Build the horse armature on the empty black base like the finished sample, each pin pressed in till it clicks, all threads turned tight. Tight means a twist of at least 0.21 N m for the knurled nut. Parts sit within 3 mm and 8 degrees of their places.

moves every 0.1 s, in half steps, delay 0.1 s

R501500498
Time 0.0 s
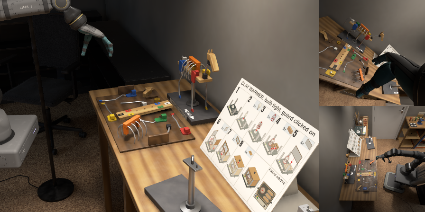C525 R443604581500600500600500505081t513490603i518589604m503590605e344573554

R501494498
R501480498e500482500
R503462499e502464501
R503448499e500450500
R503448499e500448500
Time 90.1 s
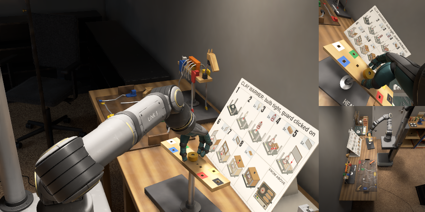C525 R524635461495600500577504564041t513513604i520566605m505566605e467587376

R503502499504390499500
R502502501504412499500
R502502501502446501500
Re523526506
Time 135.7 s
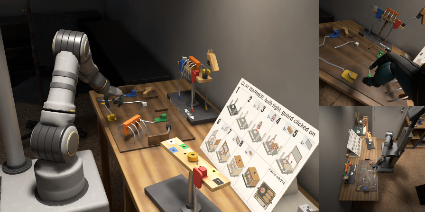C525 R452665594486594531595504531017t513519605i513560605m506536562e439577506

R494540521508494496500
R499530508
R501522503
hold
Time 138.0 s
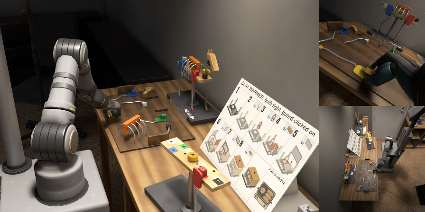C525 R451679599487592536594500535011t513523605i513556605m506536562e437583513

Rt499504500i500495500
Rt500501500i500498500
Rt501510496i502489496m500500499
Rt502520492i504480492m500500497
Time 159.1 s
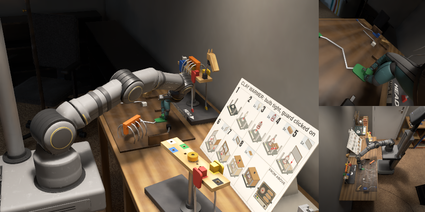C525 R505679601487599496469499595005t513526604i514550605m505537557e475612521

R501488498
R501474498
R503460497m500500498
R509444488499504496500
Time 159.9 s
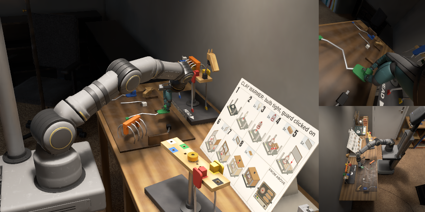C525 R509665598492600497475501597005t513526604i513550605m505537553e474602517

R550442437502528471500
R552446434503530469500
R554448432501530468500
R554448432503532467500
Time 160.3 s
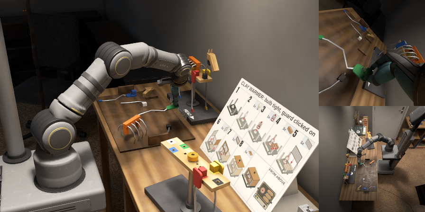C525 R518656588510600499492502600005t513526604i513550606m505538553e468586509

R554450434503532467500
R554450434503532467500
R554450434501532467500
R554448434501530467500
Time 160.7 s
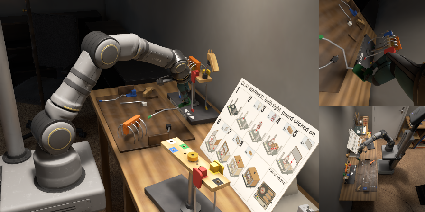C525 R528647576529596497512499599005t513526604i513550606m505538553e461576502

R552448432503528467500
R549448430504526465500
R545448429505524463500
R539446427504520461500
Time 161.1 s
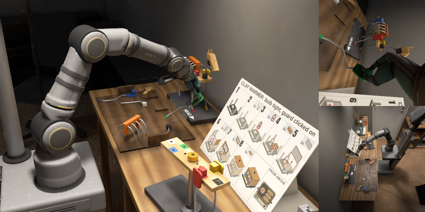C525 R538638564547588493528493596005t513526604i513550606m505538553e454570497

R536444424504516459500
R533444420503514456500
R533444420503512456500
R533444420503512456500
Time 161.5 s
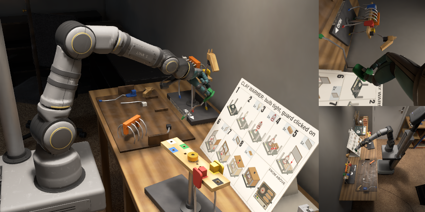C525 R544628551567574489534483592005t513526604i513550606m505538553e446566492

R535444421503512456500
R533446420503512456500
R531446420503510456500
R529446421503504456500
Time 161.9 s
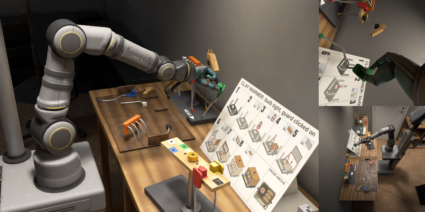C525 R550617537583554485534472589005t513526604i513550606m505538553e442564487

R525446420500498458500
R518448419495492460500
R512448419493486461500
R508450418490482462500
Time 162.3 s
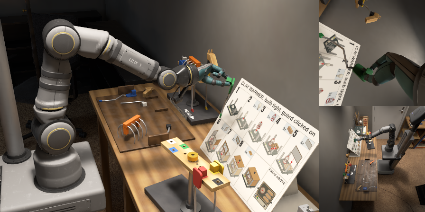C525 R555606522595528487523464591005t513526604i513550606m505538553e439563483

R506450419490478464500
R503452420488478464500
R504454423487478466500
R504460431490480469500
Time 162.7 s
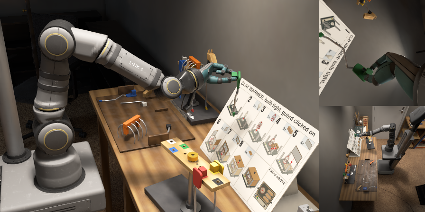C525 R556597510600509497505467594005t513526604i513550606m505538553e439563480

R504466442492482476500
R502474458494486481500
R503484474496492488500
R503492486498496493500
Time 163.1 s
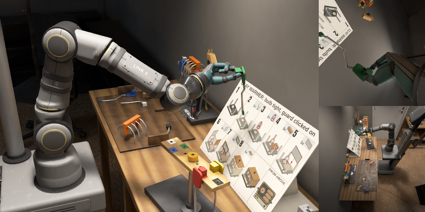C525 R556591501600494508491472595005t513526604i513550606m505538553e442564479

hold
R501498498
hold
hold
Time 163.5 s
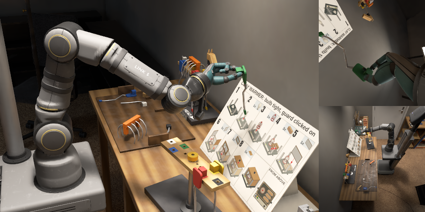C525 R556590500599492509489472596005t513526604i513550606m505538553e443564479

B499500500
B491503500
B477509500
B463515501
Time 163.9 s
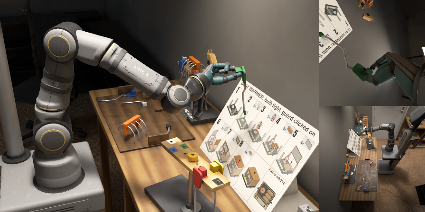C525 R555591499599493509489472596005t513526604i513550606m505538553e442564479

B456517501
B458516501
B468512500
B484506500
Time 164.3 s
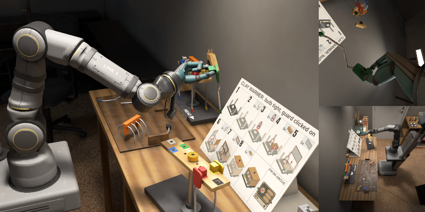C525 R535590500599492509489472595005t513526604i513550606m505538553e425564480

hold
hold
hold
hold
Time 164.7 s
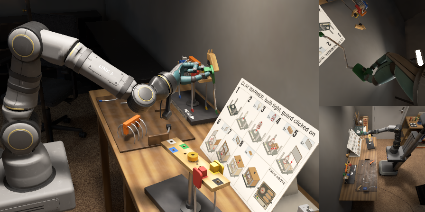C525 R534591500599492509489472595005t513526604i513550606m505538553e421564480

hold
hold
R499500496497498501500
R497498490495494502500
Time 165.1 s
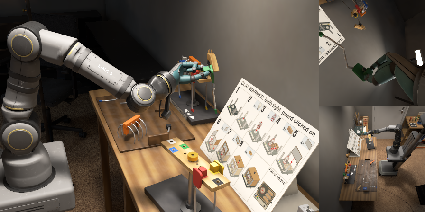C525 R534590500599492509489472596005t513526604i513550606m505538553e421564480

R492496480492488504500
R489496471488482504500t504524490i505474487
R485496459483476507500
R483496452478470507500
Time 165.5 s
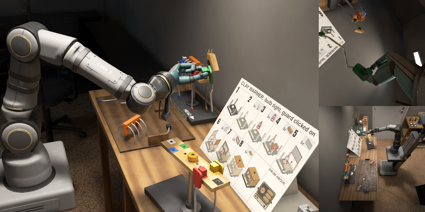C525 R532590497598495517482477596006t514526604i513550605m505538553e421564479

R479494446476466508500
R480496444475466510500
R479500446475466510500
R480510450478468509500
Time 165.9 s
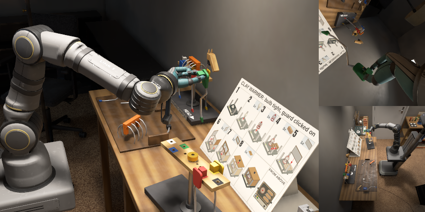C525 R528589489593503536464490593006t515526604i513550605m505538553e425565477

R483530458480474508500
R488550468485480505500
R492578480490486503500
R496598488495492502500
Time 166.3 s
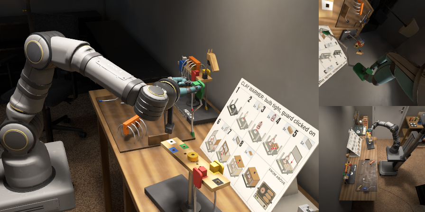C525 R525595482586512549451498587006t515526604i513550605m505538553e432568475

R498614495497496501500
R497618497
R493612495
R486598493t501525490
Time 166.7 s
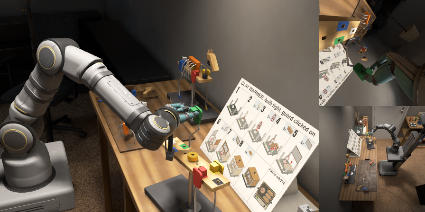C525 R524615481585513551448500586006t515526604i513550605m505538553e439572474

R479578488
R475562487
R478544486
R481528489
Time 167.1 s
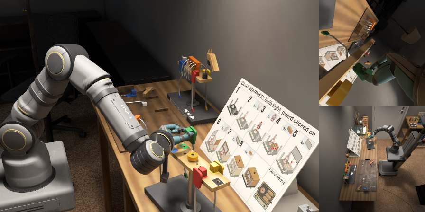C525 R520629479585513551448500586006t515526604i513550605m505538553e444575473

R486516491
R491510495
hold
hold
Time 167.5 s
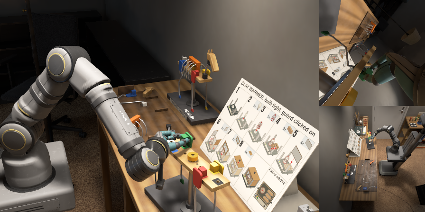C525 R518632477585513551449500586006t515526604i513550605m505538553e445576472

hold
hold
Rt500525490
hold
hold
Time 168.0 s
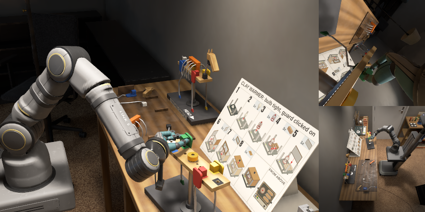C525 R518632477585513551448500586006t514526604i513550605m505538553e445576472

R499500502
hold
hold
hold
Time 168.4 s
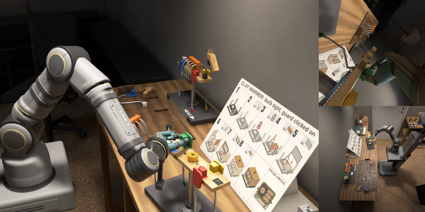C525 R518632477585513551448500586006t513526604i513550605m505538553e445576472

R503498499502498501500
R503498497502496501500
R503502497
R503506499500496500500
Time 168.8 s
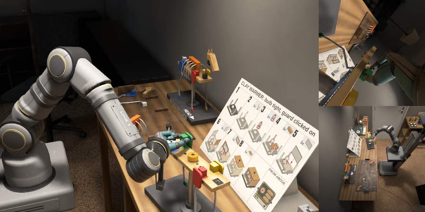C525 R518632477584513552447499585006t512526604i513550605m505538553e446577472

R500510500
R500514500
R500516500
R502512501
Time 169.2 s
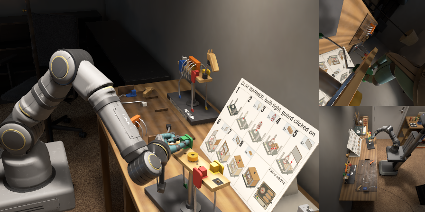C525 R518634477583513553446499584006t512526604i513550605m505538553e447578472

R502508501
hold
Rt503525489
hold
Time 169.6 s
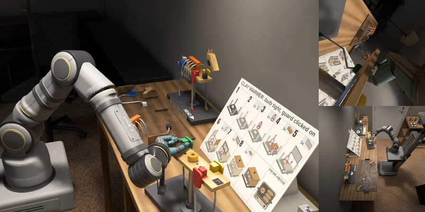C525 R518635477583513553446499584006t512526604i513550605m505538553e448579472

hold
Rt502517494i503482493
Rt501504499i501496499
Rt500499500i500501500
Rt500499500i500501500
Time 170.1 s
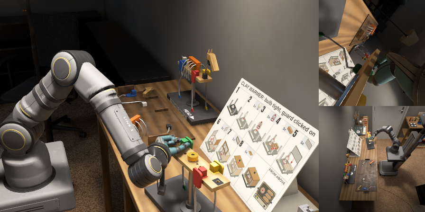C525 R518635477583513553446499584007t513525604i513551606m505538553e448579472

Rt500498500i500501500
Rt500498500i500502500
Rt500494500i500507499m500500502
Rt500494500i500507499m500500503
Rt500497500m500500504
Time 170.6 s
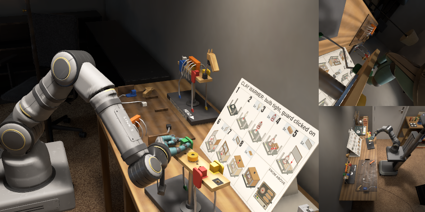C525 R518635477583513553446499584012t513522604i513555606m505538553e448579472

Rm500500505
R498498499m500500505
R497496497m500499504
R491494495m500500502
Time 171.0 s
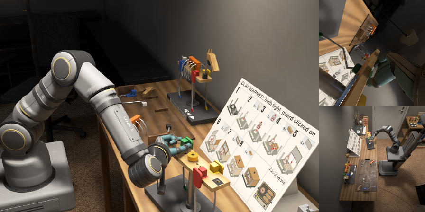C525 R518635477583513553446499584018t513519604i513560605m505538559e448579472

R483488488m500500501
R476480483499502497500m500500501
R480470480497508497500
R489464483494512494500
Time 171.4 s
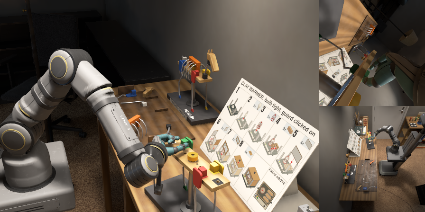C525 R516633475584513553446499584018t513519604i513560605m505537561e446577471

R510458489489520490500m500500501
R529456496486526486500
R550454503483530483500
R559458508483532481500
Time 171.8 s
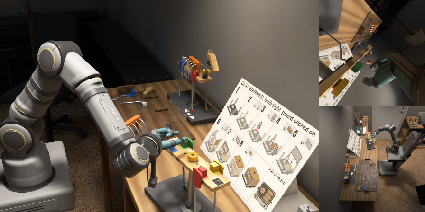C525 R517626473591510541458508590017t513519604i513560605m505537562e438571473

R558462510485530484500
R548470509488526487500
R534478506491520490500
R522486504494512494500
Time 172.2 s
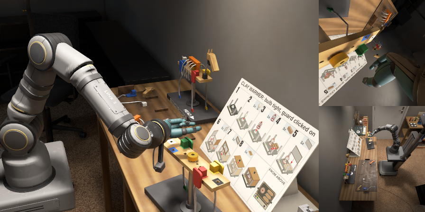C525 R526620474596505526474519595017t513519604i513560605m505537562e434569476

R512492502
hold
hold
hold
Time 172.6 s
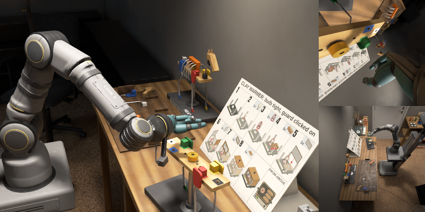C525 R529618474598503521479522595017t513519604i513560605m505537562e432568476

B501501500
B504509500
B508521500
B513535499
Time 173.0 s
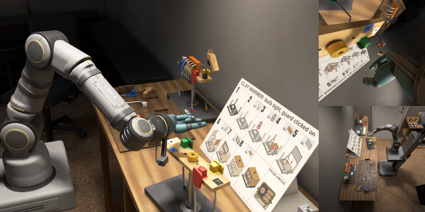C525 R529618475598503521479522595017t513519604i513560605m505537562e432568477

B518546499
B522554499
B524559499
B524560499
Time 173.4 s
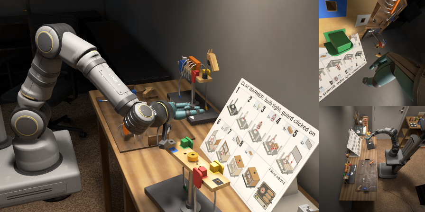C525 R530618497598503521479522595017t513519604i513560605m505537562e433568496

B522557499
B520551499
B517542499
B512531500
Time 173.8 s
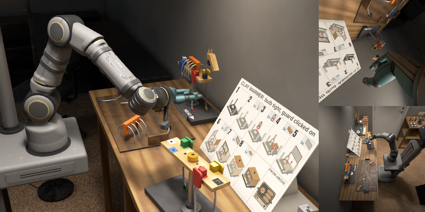C525 R530618521598503520480522595017t513519604i513560605m505537562e434568521

B506517500
hold
hold
hold
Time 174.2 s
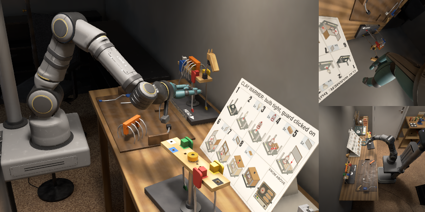C525 R531618527598503520480522595017t513519604i513560605m505537562e434568530

R501500503
hold
hold
hold
R503500503499504502500
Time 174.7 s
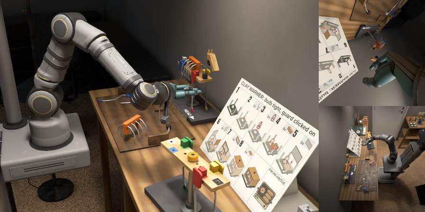C525 R531618527598503520480522595017t513519604i513560605m505537562e434568530

R505500508499508502500
R512500519499514504500
R518502528498520506500
R524502539497528509500
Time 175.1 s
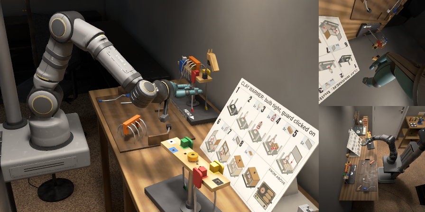C525 R532618529599504515485522596017t513519604i513560605m505537562e432567530

R529504544498536512500
R533502550498542512500
R534504553498544512500
R533504555496544511500
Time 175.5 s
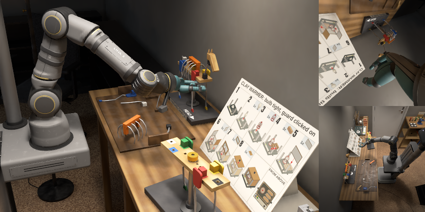C525 R537619536599511493504523597017t513519604i513560605m505537562e426565533

R533504555495542513500
R529506555496540516500
R524512558498538518500
R511520564500532523500
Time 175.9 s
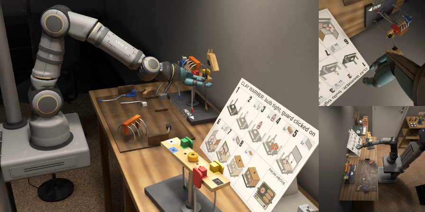C525 R542620545593519468526527593017t513519604i513560605m505537562e424564536

R498528570502526529500
R482534574504520536500
R471542579507514541500
R464544581508510543500
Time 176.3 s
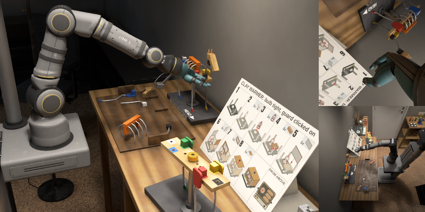C525 R541626556582535455535532588017t513519604i513560605m505537562e425565542

R462548582510510544500
R460548581510508544500
R459550583510508544500
R457548582510506544500
